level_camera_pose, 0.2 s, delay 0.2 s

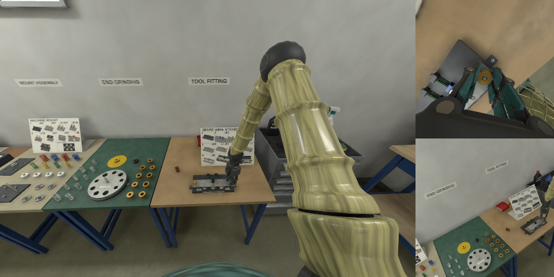R 155 752 581, 0 100 1, 43 1 -90, 26. Base. Head -17 36. Camera 1698, 0 58 81, 100 0 0
R539688395500600501543501410026 B500500500 E500500

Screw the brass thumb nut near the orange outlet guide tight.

R539688395500600501544501410037 E501500
